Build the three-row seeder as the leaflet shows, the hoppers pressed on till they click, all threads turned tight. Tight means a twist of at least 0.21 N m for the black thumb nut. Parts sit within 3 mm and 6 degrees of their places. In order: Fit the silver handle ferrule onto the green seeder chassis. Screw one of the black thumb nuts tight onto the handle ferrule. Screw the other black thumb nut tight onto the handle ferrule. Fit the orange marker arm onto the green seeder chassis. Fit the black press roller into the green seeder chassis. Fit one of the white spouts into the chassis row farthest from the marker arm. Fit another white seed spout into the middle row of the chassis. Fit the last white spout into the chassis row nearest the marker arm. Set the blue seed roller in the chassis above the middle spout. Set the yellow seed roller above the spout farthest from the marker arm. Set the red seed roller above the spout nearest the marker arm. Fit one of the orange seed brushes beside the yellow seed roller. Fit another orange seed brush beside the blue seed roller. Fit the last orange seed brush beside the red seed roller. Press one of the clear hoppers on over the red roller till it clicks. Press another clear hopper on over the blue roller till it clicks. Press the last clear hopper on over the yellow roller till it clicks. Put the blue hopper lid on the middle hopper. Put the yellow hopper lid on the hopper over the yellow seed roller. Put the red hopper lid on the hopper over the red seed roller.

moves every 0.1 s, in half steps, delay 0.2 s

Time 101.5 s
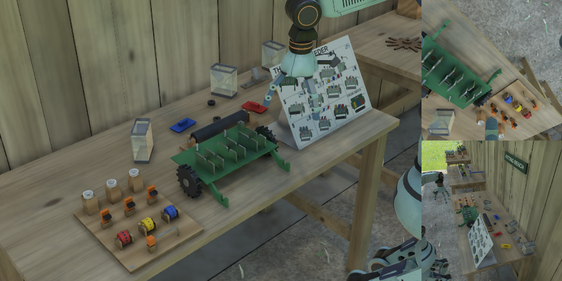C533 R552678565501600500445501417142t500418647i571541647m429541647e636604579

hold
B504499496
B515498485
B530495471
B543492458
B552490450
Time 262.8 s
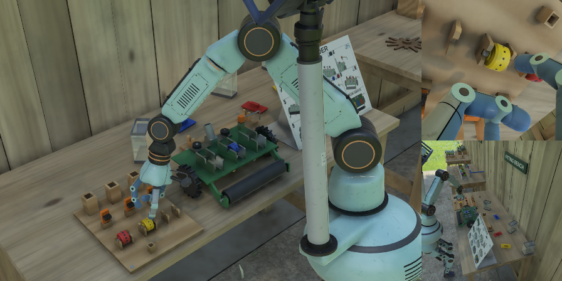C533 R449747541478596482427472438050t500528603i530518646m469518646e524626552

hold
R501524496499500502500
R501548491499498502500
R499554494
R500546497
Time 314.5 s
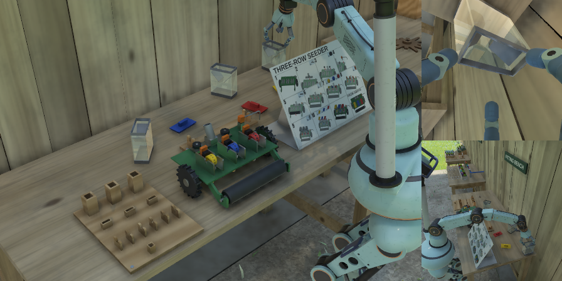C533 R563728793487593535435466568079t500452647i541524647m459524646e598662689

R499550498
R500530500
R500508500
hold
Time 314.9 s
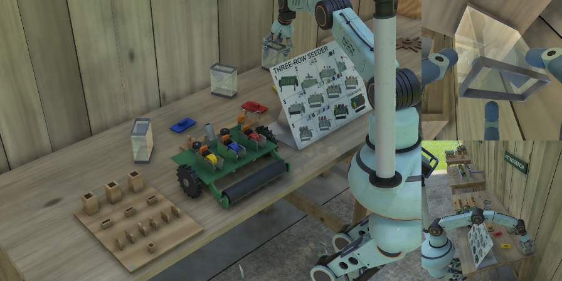C533 R563739793488593535436466569079t500452647i541524647m459524646e597664690

hold
Rt500506500i495497500m505497500
Rt500512500i490494500m510494500
Rt500512500i490494500m510494500
Rt500512500i490494500m510494500
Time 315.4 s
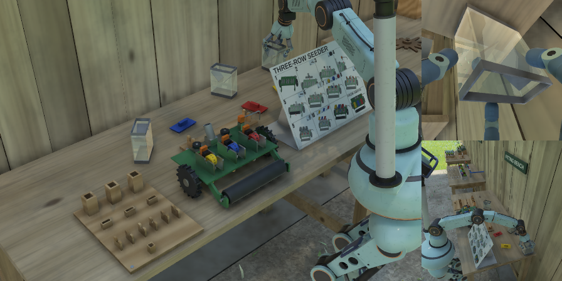C533 R563739793488593535436465569074t500455647i539523647m461522646e597664690

Rt500503500i489494500m510494500
Rt500506498i492496498m507496498
Rt500518493i478487490m523487490
Rt500531486i465480479m536481479
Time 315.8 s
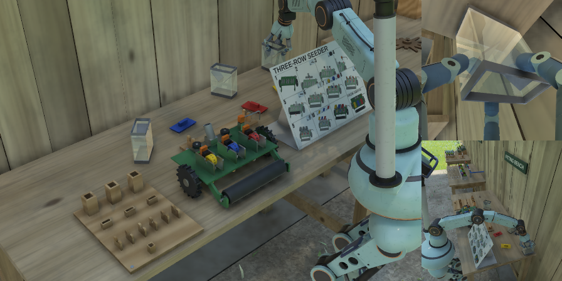C533 R563739793488593535436465569056t500464647i531518648m468518648e597664690

Rt500532485i462478476m539479476
Ri462479477m538480477
Rm537480478
hold
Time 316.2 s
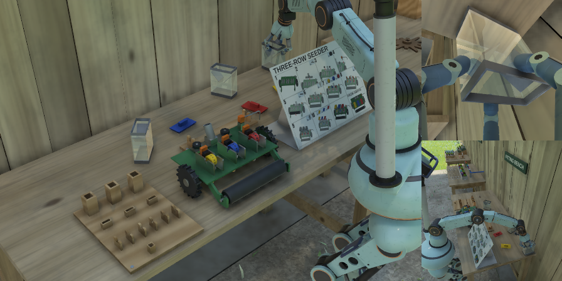C533 R563739793488593535436466569051t500467645i531517646m470516646e597664690

Rt500529487
R500494500
R499472498
R498448488
R492432455
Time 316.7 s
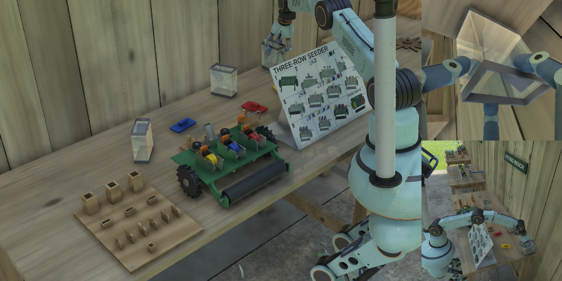C533 R563736793488593535436466569051t500468645i530517646m470516646e597663690

R483426419
R479424394m538481478
R479430385
R478432384
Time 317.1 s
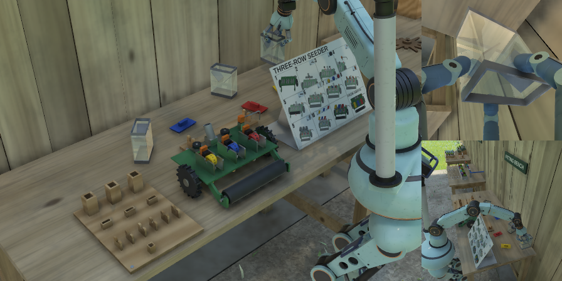C533 R560721777488593536436465569051t500468645i531517646m470516646e597641676

R478430384497500500500
R478430387
R478430384i461480476
R478432384
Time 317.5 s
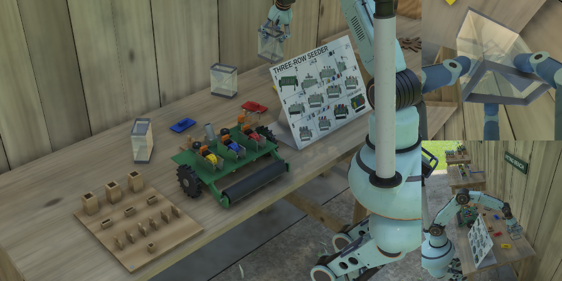C533 R555706752488593536436465569051t500468645i531517646m471516646e599621655

R477430385496500501500
R475430384
R475432384
R475430384
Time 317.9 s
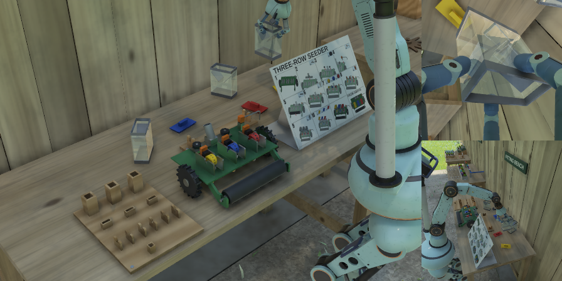C533 R551691726487593535437465569051t500468645i531517646m471516646e604609635

R478428384
R477428382497502500500
R477434385
R474446379496500501500
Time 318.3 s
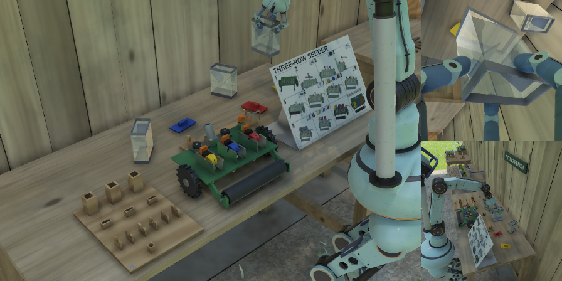C533 R546675700488593535437465570051t500468645i531517646m471516646e614603618

R473462375
R474480369i461480476m538482478
R473496365
R474518369
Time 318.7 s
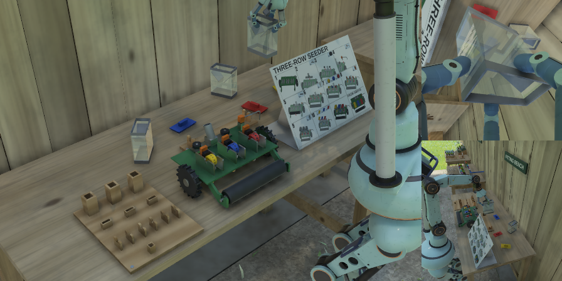C533 R541667673487593534437466570051t500468645i531517646m471516646e625602611

R475538376496500501500
R474558379
R477572385
R477578385
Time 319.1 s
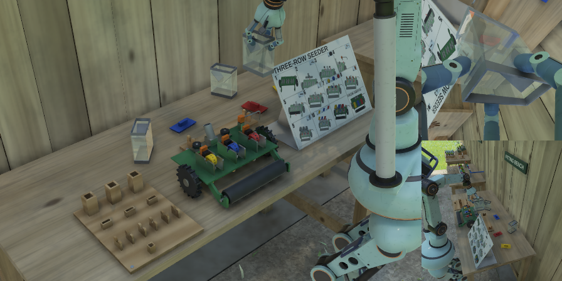C533 R536675646487593534438466570051t500468645i531517646m471517646e628602614

R476580388
R477580392496500501500
R481582400i460481476
R488580435
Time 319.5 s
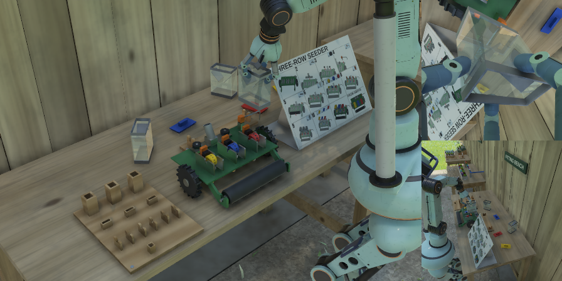C533 R531692622487593534438466570051t500468645i531517646m471517646e618603615

R493576469
R497546493
R499516498
hold
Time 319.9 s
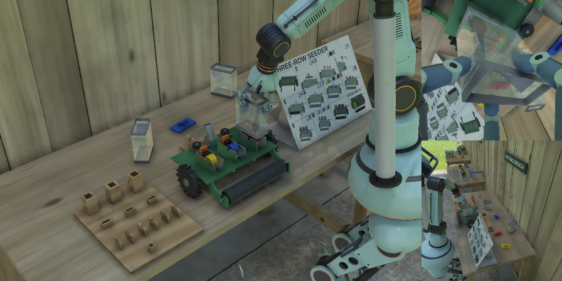C533 R529707613487593533438466571051t500468645i530517646m471517646e609604613

hold
R503500503
R503504507
R502506506t500528488i460481475m539483478
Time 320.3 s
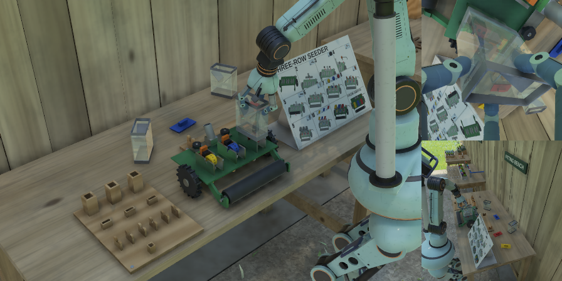C533 R529707613487594533438467571051t500468645i530517646m471517646e609604613

R501508502
R502512499501502502500
R502520499
R500530500500500500500
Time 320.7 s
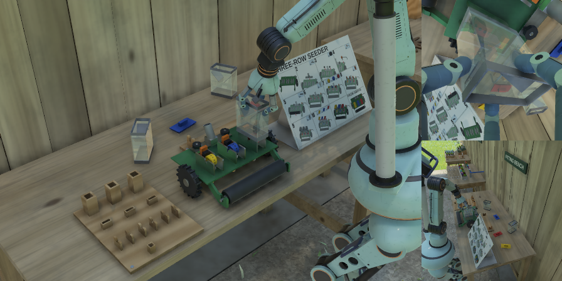C533 R530709614486593533438466571051t500468645i531518646m471517646e609604613

R498536501
R500540500
R502538499
R502530499
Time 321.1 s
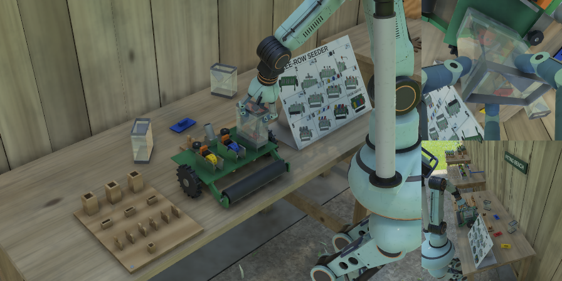C533 R530716614486593533438466571051t500469645i531518646m471517646e604605612

R500522500
R500526500
R500530503t500527487i462477478m536477478
R498530504
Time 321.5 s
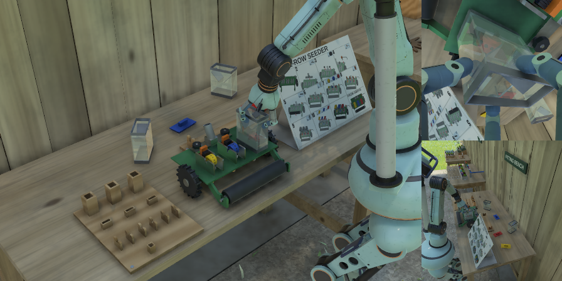C533 R530720614486593533439465571051t500471644i530520645m471519645e602606611

R498524504
R498506504
R498490504
R498488504
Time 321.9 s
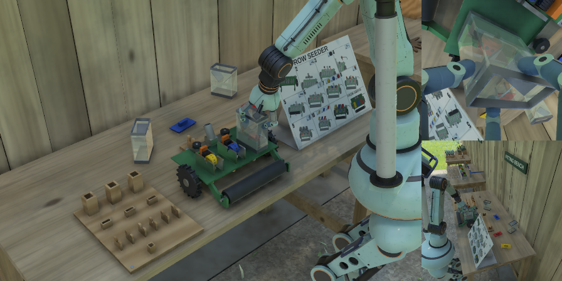C533 R530720614485593533438465571050t500472644i530521645m470518645e602606612

Rm536480479
Rt500528487i462479479m536482480
hold
Rt500522491i470484487m528486487
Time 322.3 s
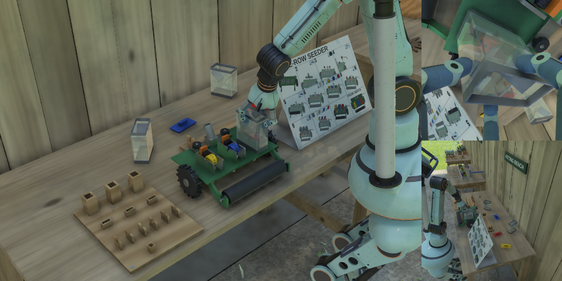C533 R529719614486594532438466571051t500469645i531518646m470516646e602606612

R500496500t500508498i489494497m510495497
Rt500499500i501500500m499500500
R501498502t500497500i502501500m498501500
Rt500496500i504502500m496502500
R502500499t500486500i510507500m489508500
R502496499t500485501i512508500m490507500
R500474500t500490501i506504500m493505500
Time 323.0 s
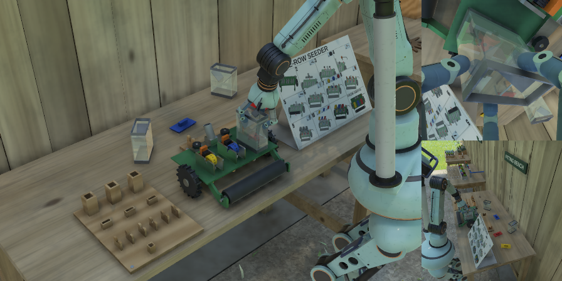C533 R530719614486593533438466571059t500464646i535520646m467517646e602606612

R500448503i501500500
R498428517
R493424536500498497500
R485448577499494496500
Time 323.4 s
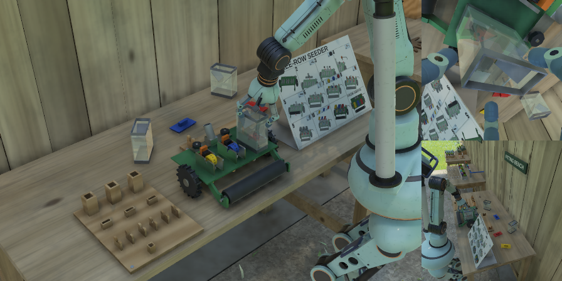C533 R530711615486593533438466571081t500452647i543525646m459523646e609604613

R479476614496492495500
R478492631495492494500
R479496636496492495500
R477496637496492495500
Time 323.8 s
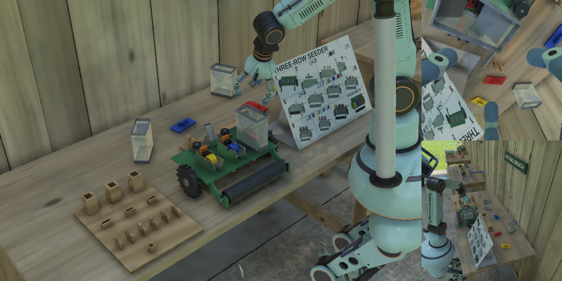C533 R526702634488595529434470569080t500452647i542524646m458523646e611604616

R477496637498490494500
R478498638498490494500
R478500638497492497500
R479516636497492497500
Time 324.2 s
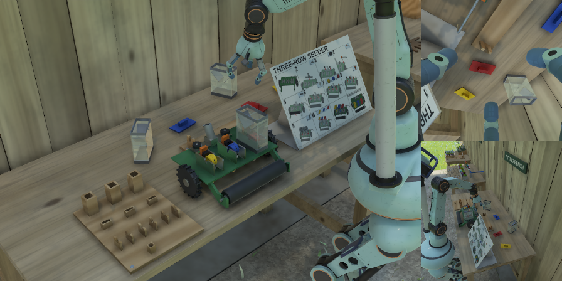C533 R522700663490596524428476565080t500452647i542524646m458523646e601607622

R479534633498490494500
R478548631498490494500
R479552627497492497500
R481556626497492497500
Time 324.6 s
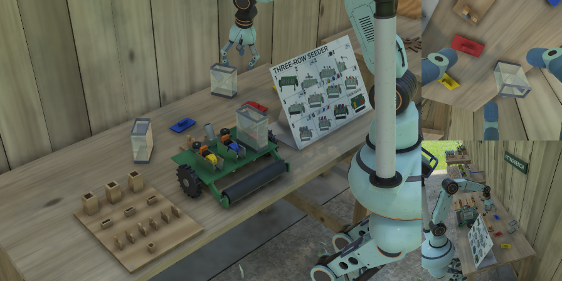C533 R517704692493598520423482561080t500452647i542524646m458523646e588616636

R481556626497492497500
R479556627497492497500
R480554622497492497500
R483548603497492497500
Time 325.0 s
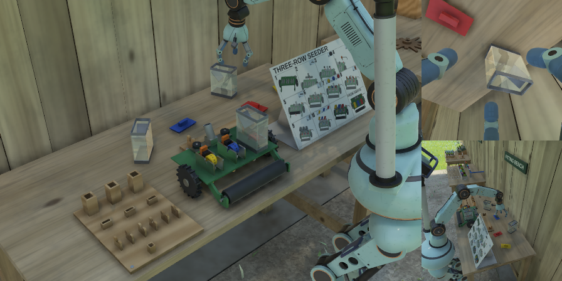C533 R513716720494599516419486557080t500452647i542524646m458523646e576634655

R487538580499494498500
R492524545
hold
R499500498500500500500
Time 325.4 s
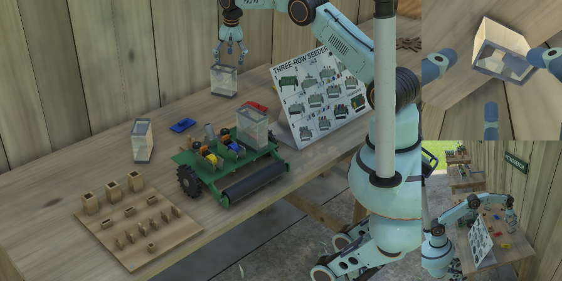C533 R510725740496599513416490553080t500452647i542524646m458523646e571654668

hold
hold
R495528504501494502500
R494552505503490500500
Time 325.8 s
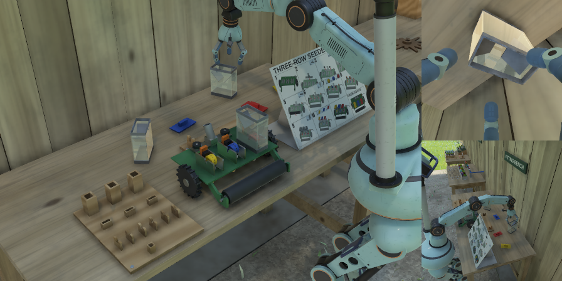C533 R510725740496599513416490553080t500452647i542524646m458523646e571655669

R495558504502492499500
R498550501
R500530500
hold
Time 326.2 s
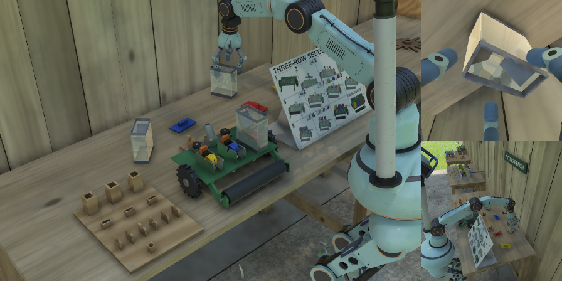C533 R509735741495599513413489548080t500452647i542524646m458523646e569659670

hold
hold
Rt500512500i490494500m511495500
hold
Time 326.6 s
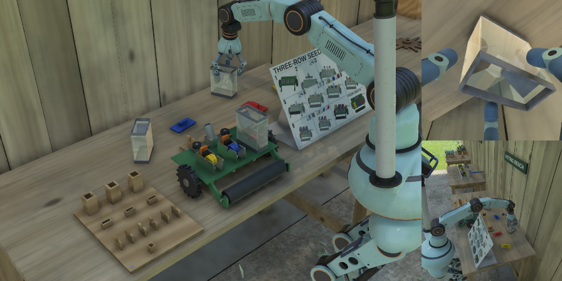C533 R509737741495599513413489548080t500452647i542524646m458523646e569659670

Rt500512500i490494500m510494500
Rt500512500i490494500m510494500
Rt500511500i490494500m507496501
Rt500507497i489494497m510494497
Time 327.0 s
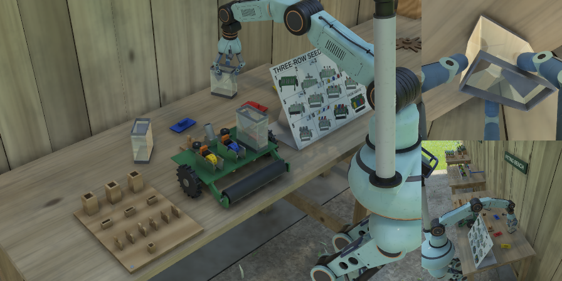C533 R509737741495599513413489548056t500466647i532518647m468518647e569659670

Rt500518492i474485488m526485488
Rt500529485i462478476m538478476
Rt500531485i462479476m539479476
Rt500529486m538480477
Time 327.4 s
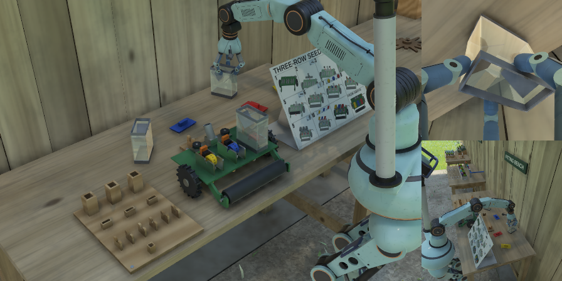C533 R509737741495599513413489548051t500468646i530517647m470516646e569659670

hold
hold
R500474497m538481478
R500448487
R499436454500504500500
